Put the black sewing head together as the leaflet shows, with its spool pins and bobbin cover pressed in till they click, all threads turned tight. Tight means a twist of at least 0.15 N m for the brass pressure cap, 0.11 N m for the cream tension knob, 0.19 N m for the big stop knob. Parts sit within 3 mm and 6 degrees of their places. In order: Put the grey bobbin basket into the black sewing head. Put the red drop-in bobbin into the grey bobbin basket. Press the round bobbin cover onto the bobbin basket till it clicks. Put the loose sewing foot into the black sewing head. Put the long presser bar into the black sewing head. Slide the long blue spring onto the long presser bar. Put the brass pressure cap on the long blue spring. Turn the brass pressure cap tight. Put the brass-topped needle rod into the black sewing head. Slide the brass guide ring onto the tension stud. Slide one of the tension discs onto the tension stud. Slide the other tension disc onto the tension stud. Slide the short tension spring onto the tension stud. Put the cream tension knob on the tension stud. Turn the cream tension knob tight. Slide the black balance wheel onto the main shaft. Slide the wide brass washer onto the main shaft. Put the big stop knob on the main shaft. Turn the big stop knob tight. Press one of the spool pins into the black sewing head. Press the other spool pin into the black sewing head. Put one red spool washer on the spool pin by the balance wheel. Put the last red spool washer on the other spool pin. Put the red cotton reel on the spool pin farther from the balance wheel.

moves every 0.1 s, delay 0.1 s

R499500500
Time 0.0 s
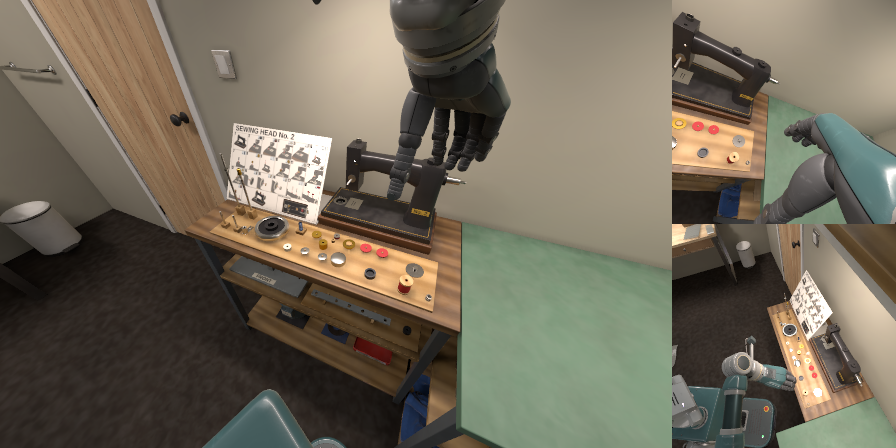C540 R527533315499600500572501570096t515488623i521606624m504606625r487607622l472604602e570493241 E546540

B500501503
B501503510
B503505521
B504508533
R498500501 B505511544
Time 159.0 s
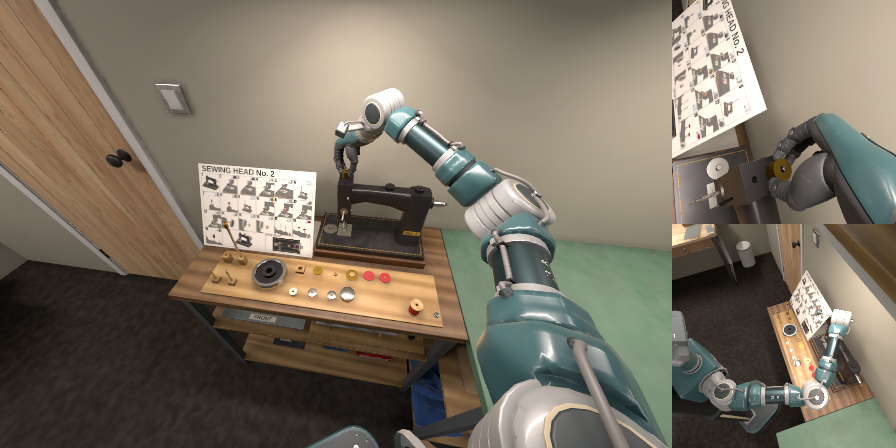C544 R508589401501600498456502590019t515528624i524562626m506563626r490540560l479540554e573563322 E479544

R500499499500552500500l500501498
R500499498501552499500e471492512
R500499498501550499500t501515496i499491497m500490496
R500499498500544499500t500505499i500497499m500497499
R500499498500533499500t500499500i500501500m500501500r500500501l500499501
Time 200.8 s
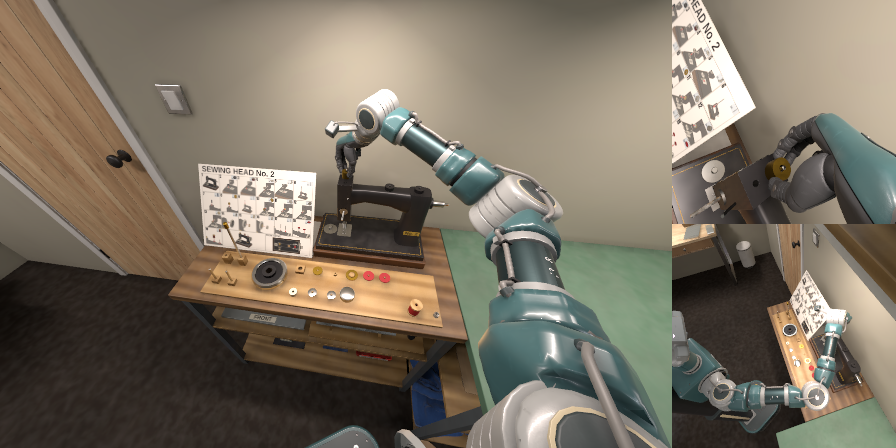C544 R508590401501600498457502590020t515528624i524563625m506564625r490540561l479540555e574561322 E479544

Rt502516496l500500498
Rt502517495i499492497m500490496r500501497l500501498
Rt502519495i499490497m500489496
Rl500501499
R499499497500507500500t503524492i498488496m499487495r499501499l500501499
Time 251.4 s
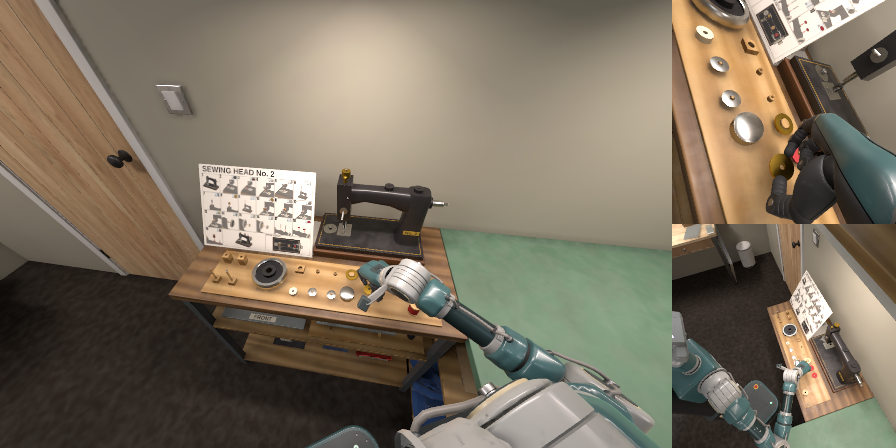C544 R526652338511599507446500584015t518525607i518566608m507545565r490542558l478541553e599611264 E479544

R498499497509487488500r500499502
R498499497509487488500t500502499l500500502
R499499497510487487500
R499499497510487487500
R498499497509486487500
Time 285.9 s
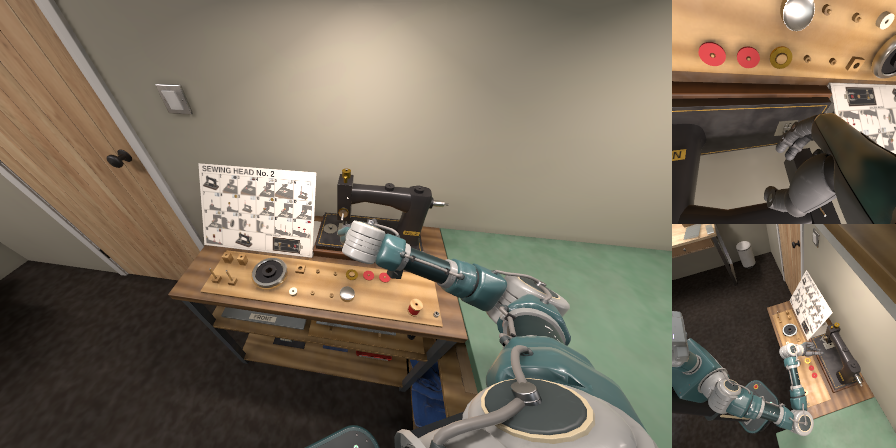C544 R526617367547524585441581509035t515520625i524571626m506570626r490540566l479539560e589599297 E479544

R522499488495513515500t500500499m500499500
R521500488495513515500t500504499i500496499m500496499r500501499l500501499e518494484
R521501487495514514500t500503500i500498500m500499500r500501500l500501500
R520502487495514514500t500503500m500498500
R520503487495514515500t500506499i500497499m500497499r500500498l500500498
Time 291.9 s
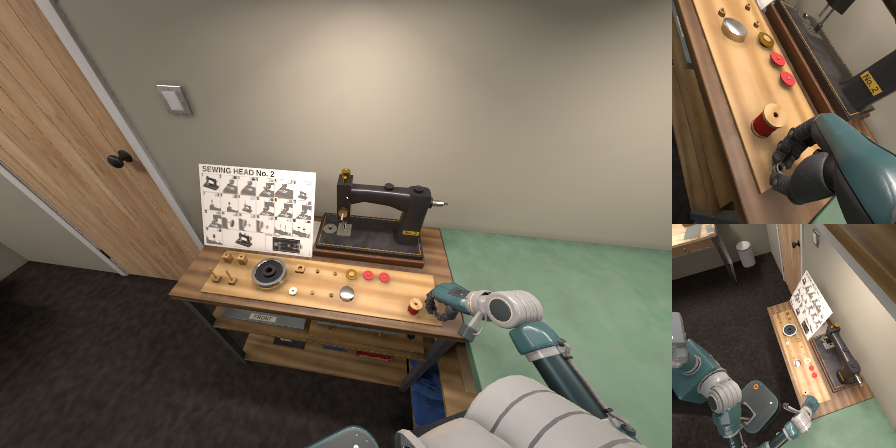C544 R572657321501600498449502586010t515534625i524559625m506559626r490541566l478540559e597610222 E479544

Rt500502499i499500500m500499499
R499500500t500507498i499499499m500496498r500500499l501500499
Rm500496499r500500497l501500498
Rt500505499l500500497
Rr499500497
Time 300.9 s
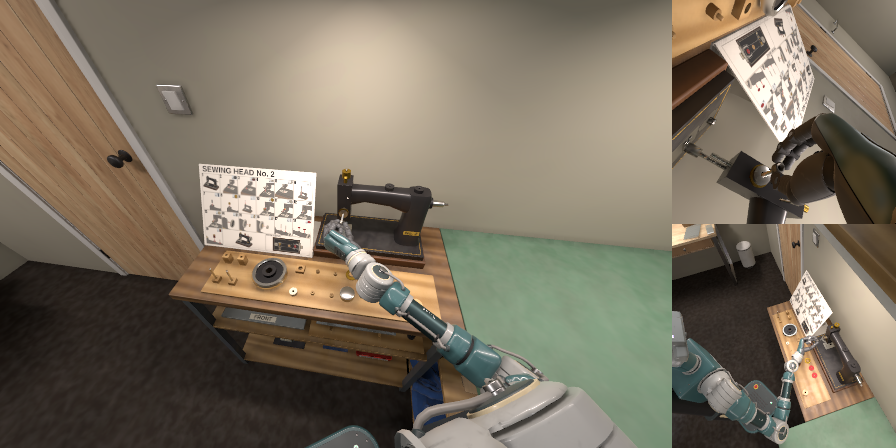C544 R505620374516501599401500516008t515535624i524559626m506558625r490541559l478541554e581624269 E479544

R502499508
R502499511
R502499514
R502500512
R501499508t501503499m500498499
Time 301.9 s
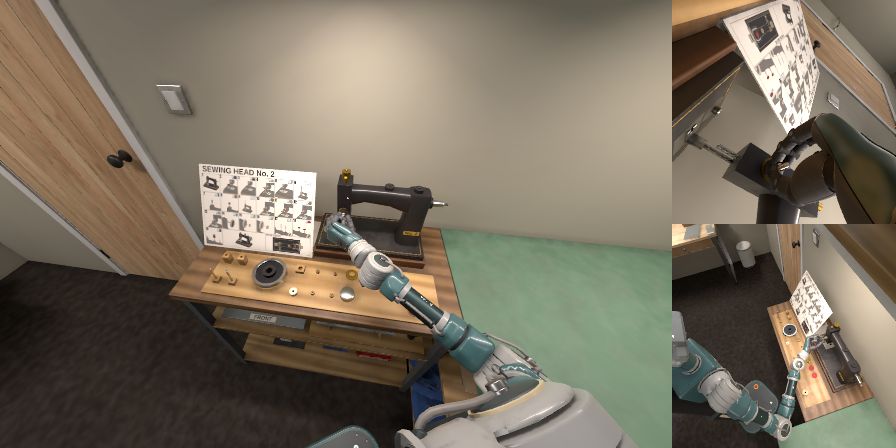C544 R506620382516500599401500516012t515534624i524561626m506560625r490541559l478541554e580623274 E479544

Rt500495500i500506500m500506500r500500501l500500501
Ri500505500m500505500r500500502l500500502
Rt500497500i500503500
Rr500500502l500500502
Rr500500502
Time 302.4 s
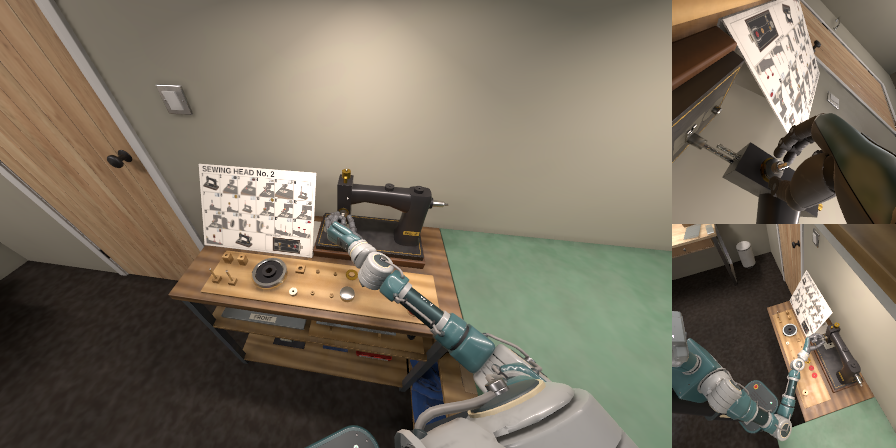C544 R506620382516500599401500516022t515529624i524566626m506566626r490541562l478540556e581623274 E479544

Rr500500502l501500502
Rr500500502
Ri500499500r500500502
Rl500499501
Rr500499501
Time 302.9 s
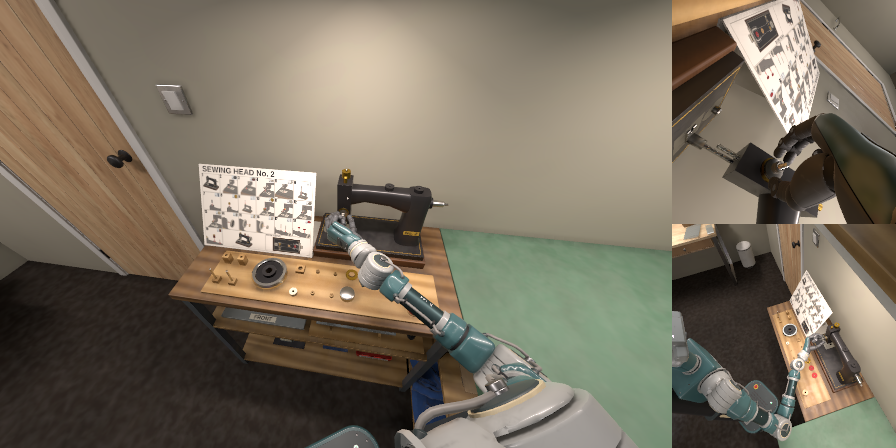C544 R506620382516500599401500516022t515528624i524566626m506566626r490541565l478540558e580623274 E479544

Rr500499501
Rl501500501
hold
hold
hold
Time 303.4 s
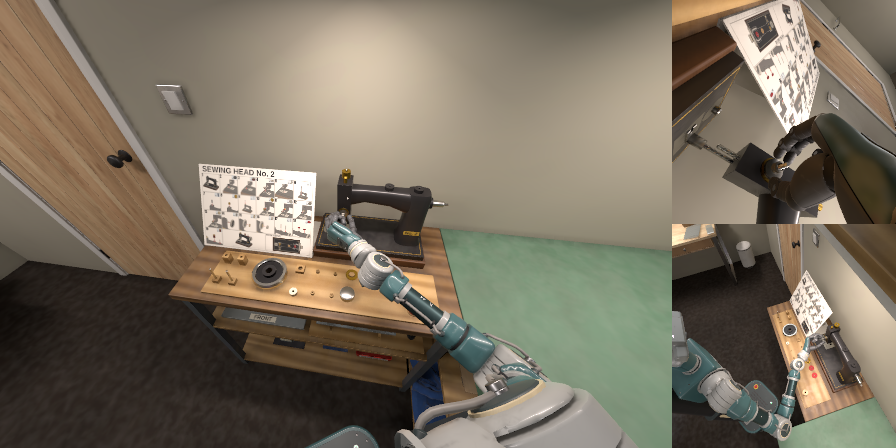C544 R506620382516500599401500516022t515528624i524565626m506566626r490540566l479540559e580623274 E479544

hold
hold
hold
hold
hold
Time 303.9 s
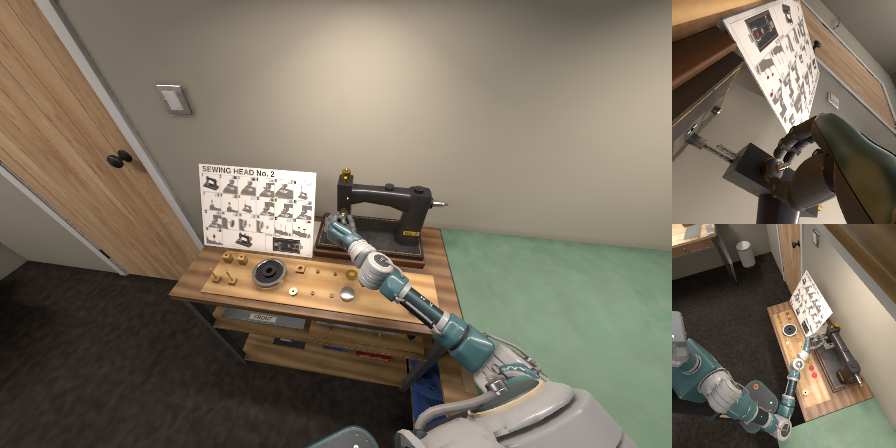C544 R506620382516500599401500516022t515528624i524565626m506566626r490540566l479540559e580623274 E479544

hold
hold
hold
hold
R499499497
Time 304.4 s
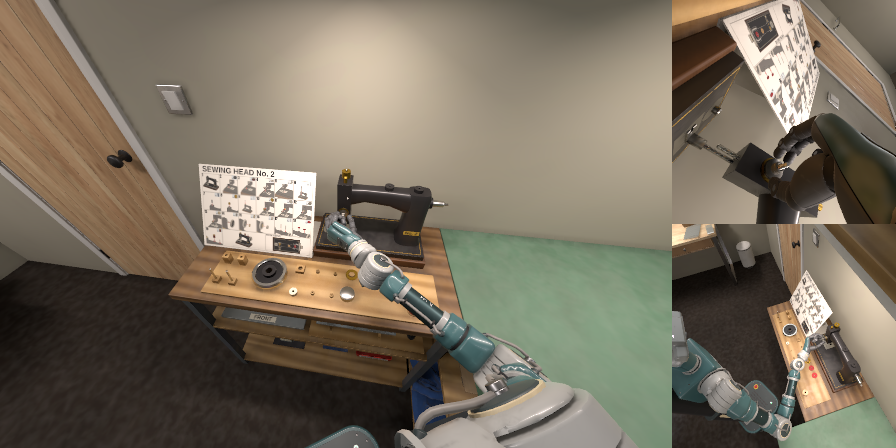C544 R506620382516500599401500516022t515528624i524565626m506566626r490540566l479540559e580623274 E479544

R497499487
R495500475499500499500t500497501i500503500m500502500
R490502468495499499500t500494501i500505500m500505500
R486504469489499500500t500495500
R484508477484500500500
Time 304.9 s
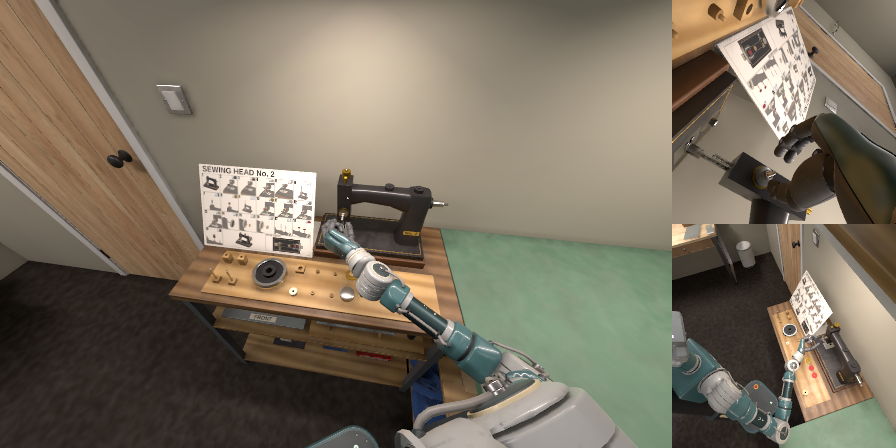C544 R503621371515507599401502515031t515524625i524570626m506570626r490540566l479540559e584621272 E479544

R484510486480501500500
R484510491479500499500
R483510490479499500500
R483509489479498500500
R484509488479498500500
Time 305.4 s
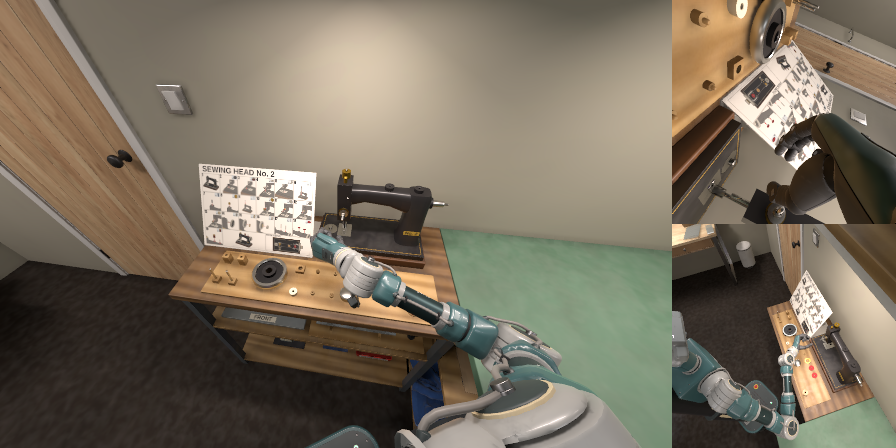C544 R495628365515541590401507513033t514523624i524570626m506571626r490540566l479540559e583615284 E479544

R484508489480498500500
R483509488479498500500
R483508487479497500500
R483507486479496501500
R483507486480496501500
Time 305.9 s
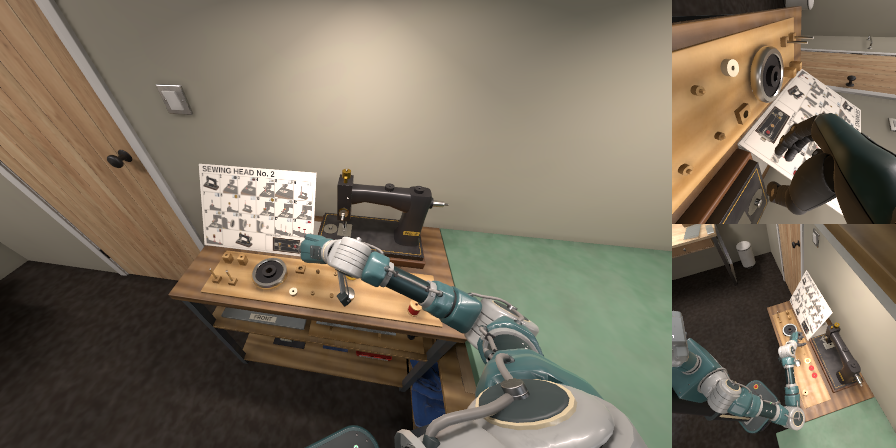C544 R486634358511571570401510505033t514523624i524570626m506571626r490540566l479540559e578612294 E479544

R483507486480496501500
R483508486480495501500
R483508485479495501500
R483507484480495500500
R483507484480495500500
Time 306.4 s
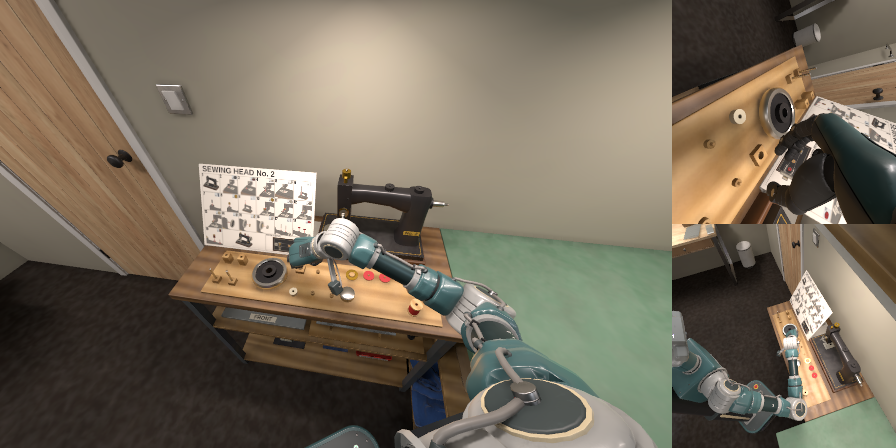C544 R478639350506591541401509494033t514523624i524570626m506571626r490540566l479540559e570611301 E479544

R483508484480495501500
R483510484480495501500
R484513485481495501500
R485517486482495501500
R488522488486496501500
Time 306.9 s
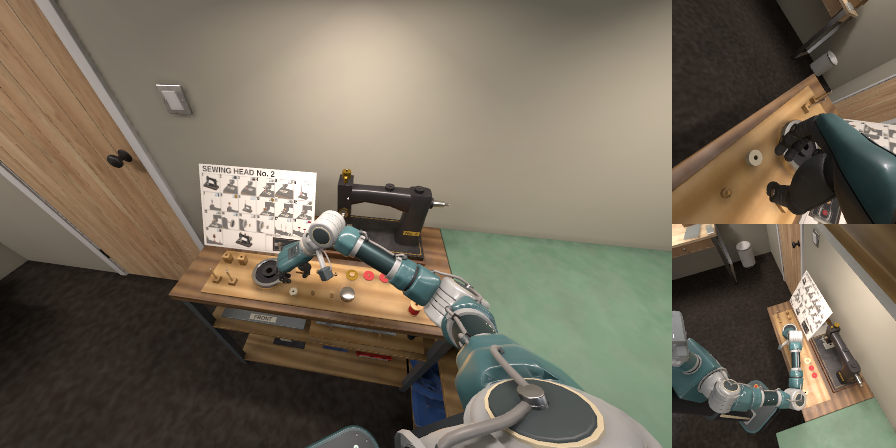C544 R470645341502600508402503483033t514523624i524570626m506571626r490540566l479540559e560612305 E479544

R491523491491498501500
R496516495495499500500
hold
hold
hold
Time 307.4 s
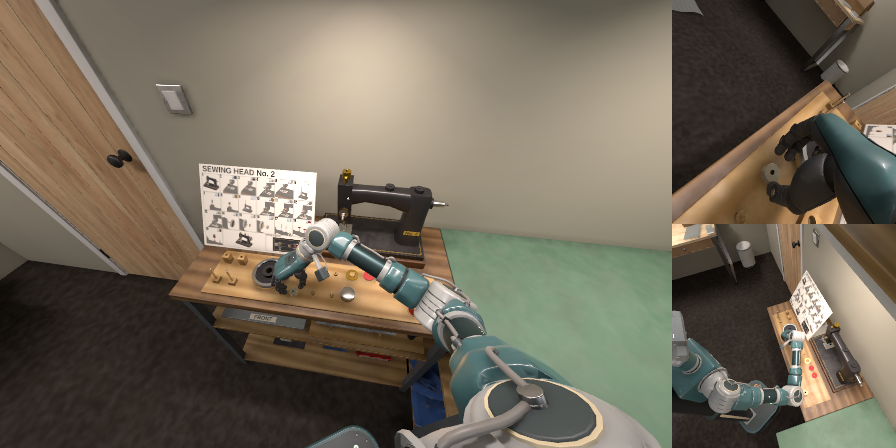C544 R467652339501600499402501480033t514523624i524570626m506571626r490540566l479540559e557614304 E479544

hold
hold
hold
hold
hold
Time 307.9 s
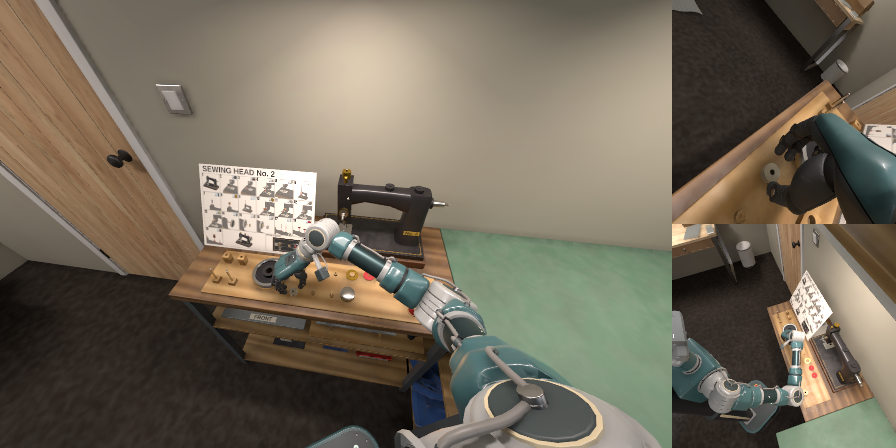C544 R467652339501600499402501480033t514523624i524570626m506571626r490540566l479540559e557614304 E479544

hold
hold
R499505499t501501500i500499500m500498500
R499511499
R499512499
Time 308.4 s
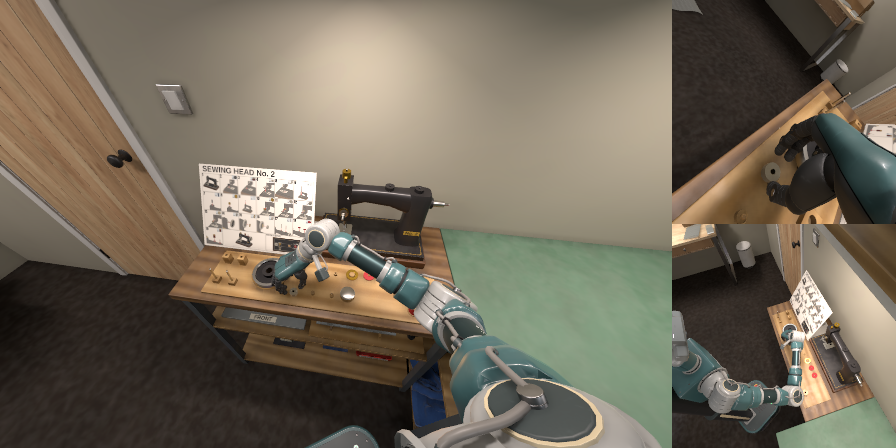C544 R467654339501600499402501480031t515523624i524570626m506570626r490540566l479540559e557615303 E479544

R499509499t500503500i500496500m500497500
R499506499501501500500t500505500i500493500m500494500
R500504499t500505500
Rt500505500i500493500m500494500
Rt500504500i500493500m500494500
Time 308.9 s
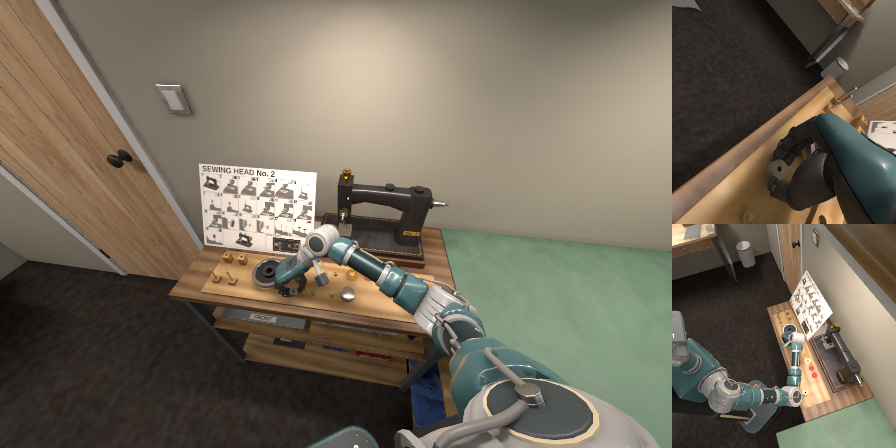C544 R467657339501600500402501481020t515528625i524562626m506563626r490540566l479540559e557616302 E479544

Rt500499500i500495500m500499500
Rt500507498i499497498m500497498
Rt501515496i499495498m500495497r500500497l500500497
Rt502520494i498493497m500493497
R499499498r500500497
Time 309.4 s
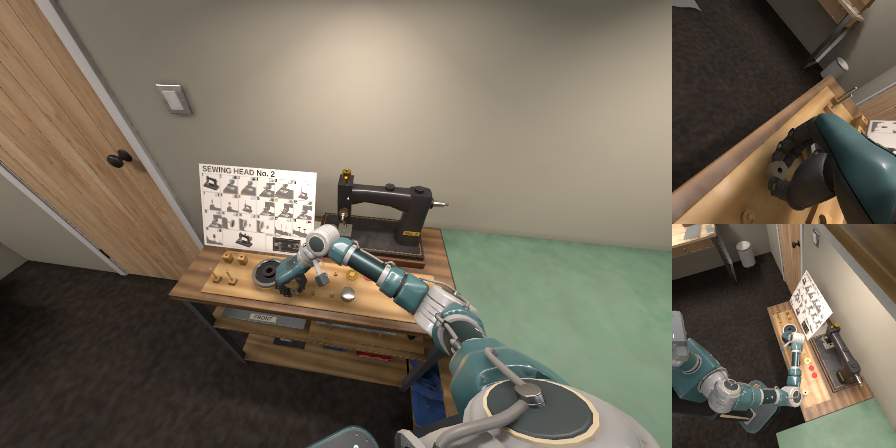C544 R468657339501600499402501481016t515530624i524560626m507562625r490540563l479540557e557616302 E479544

R499496498i498491497m499491497r500500497l501501498
R499493499m499491496l501501498
R503486500502498499500r500500497l501501498
R507480501505496499500r500501497l500500498
R513478502510494498500
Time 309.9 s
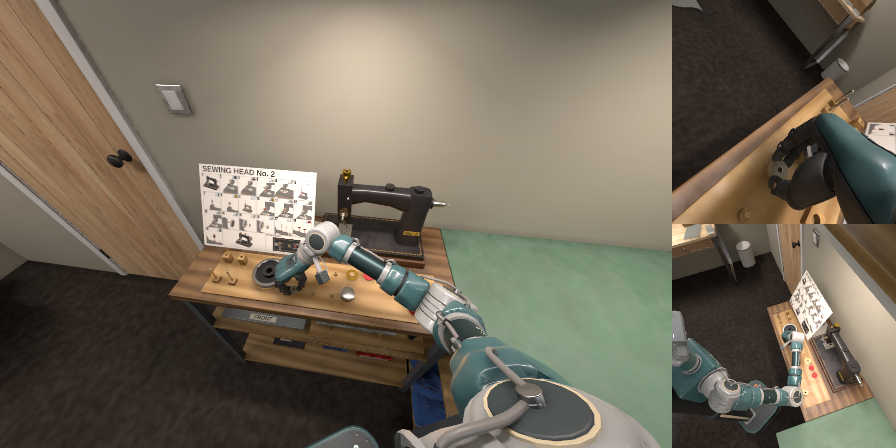C544 R469652339502600502402502479016t515530624i523560626m506562625r490540559l479541554e558614304 E479544

R518481503513493497500r500501497l500500498
R521485504516491497500
R522488505517490497500
R523489505517490496500r499501499l500501499
R523490505517490496500
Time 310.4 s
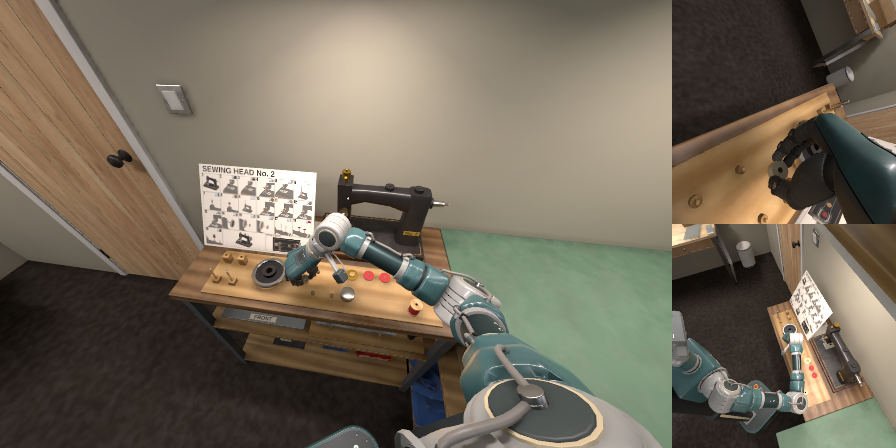C544 R479644343504595530407515466016t515530624i523560626m506562625r490541557l478541552e569609304 E479544

R523490505517490496500
R522490505517490495500
R521489506517491494500
R519490507518491493500
R518490507518492493500
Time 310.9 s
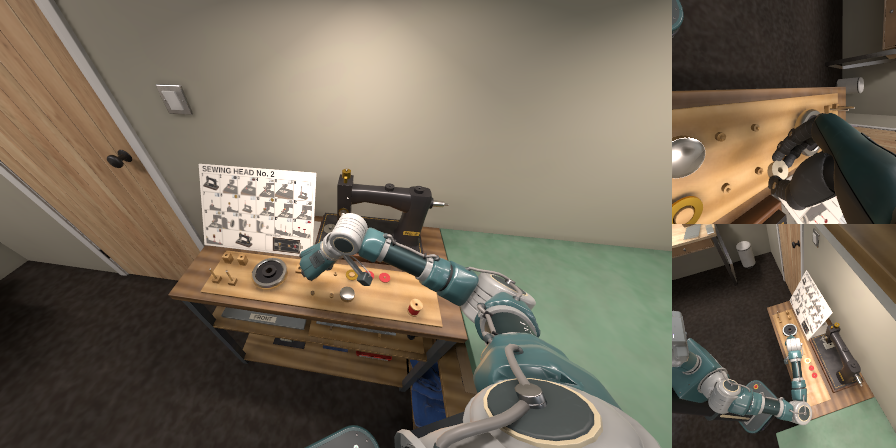C544 R491639348505581558416535458016t515530624i523560626m506562625r490542556l478542551e580602302 E479544

R517489507517492492500
R515489507517493491500
R514489508517494490500
R512489508517495490500
R511489509517495489500
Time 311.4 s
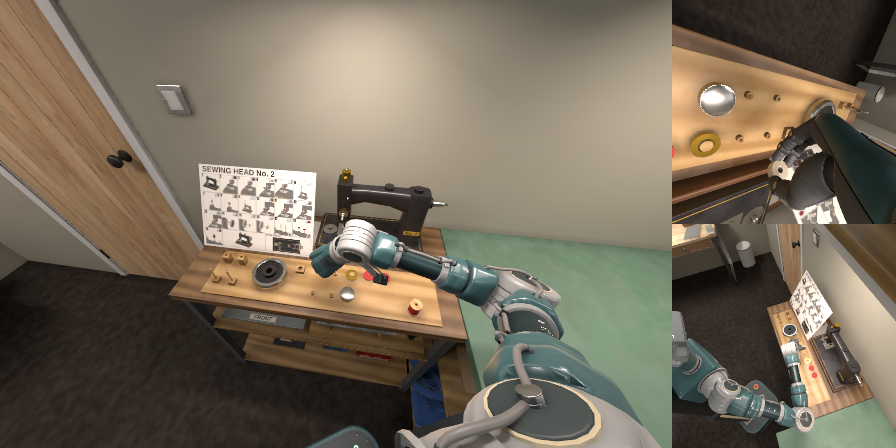C544 R499633354508559580429559463016t515530624i523560626m506562625r490542556l478542551e586598301 E479544

R508490509517496489500
R507489509517497488500
R505490509517498487500
R503490509516499487500
R501490510516500487500
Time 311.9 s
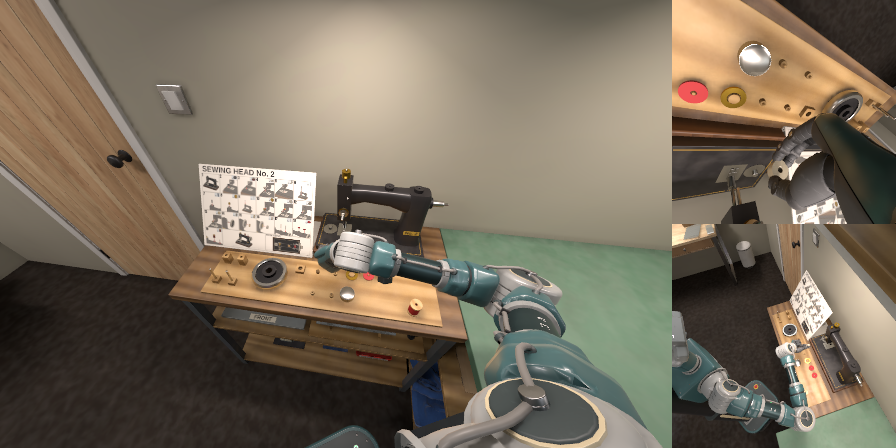C544 R503626360513531594446582480016t515530624i523560626m506562625r490542556l478542551e585597302 E479544

R501489510515500487500
R501490512515500488500
R502491516514500488500
R503493520511500490500
R503495523508500493500
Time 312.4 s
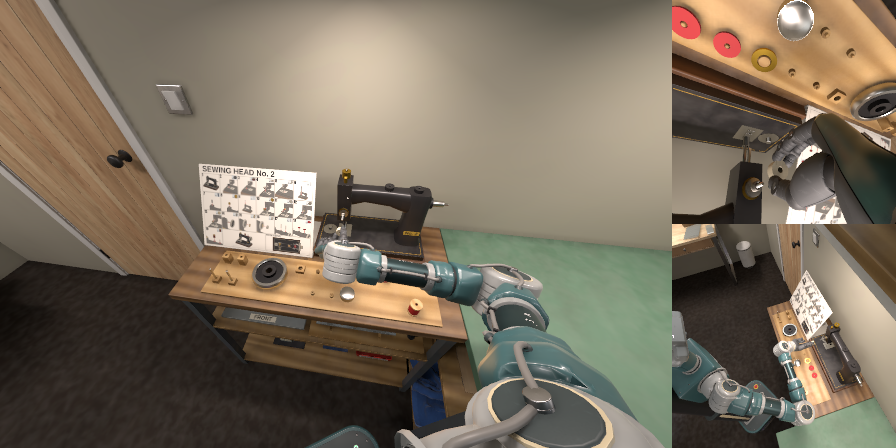C544 R504621368516504599464593502016t515530624i523560626m506562625r490542556l478542551e580598305 E479544

R502497516
hold
R500499500
hold
hold
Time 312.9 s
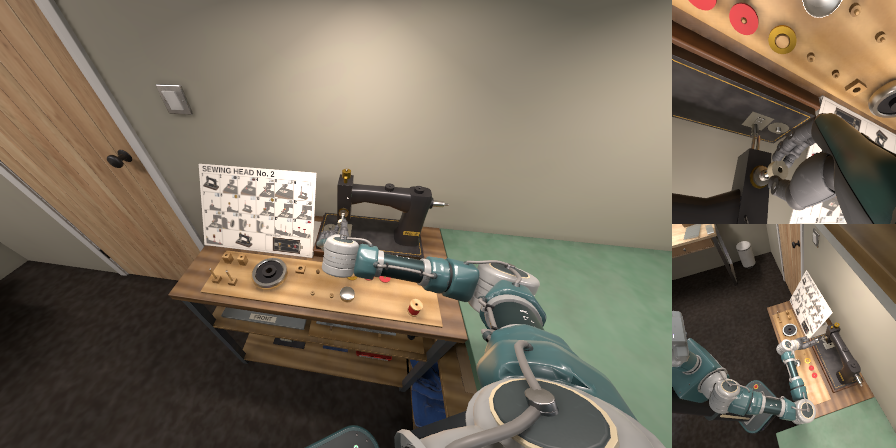C544 R505620373516501599467594505016t515530624i523560626m506562625r490542556l478542551e580598306 E479544

hold
R499500502502501500500
R499500505504501499500
R500501506
R500500506
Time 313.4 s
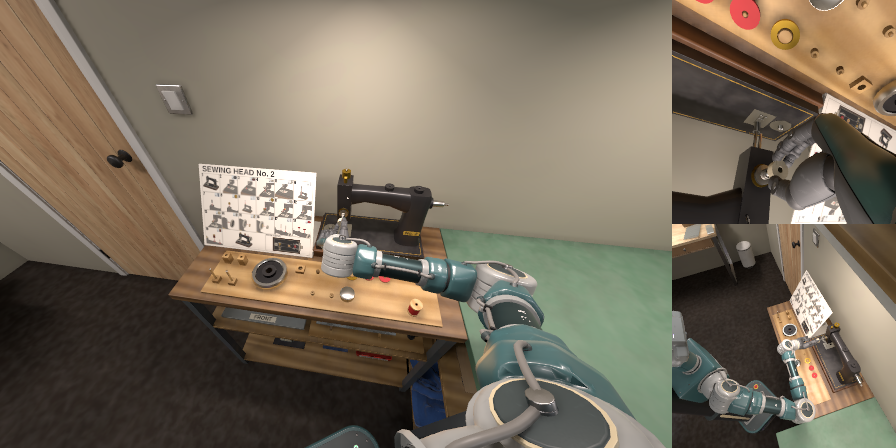C544 R505620375517497599468594508016t515530624i523560626m506562625r490542556l478542551e579598306 E479544

R501499506
R500499505
R501499505
R500499505501500502500
R500499503502500512500t500518495i499491497m500492497r500501499
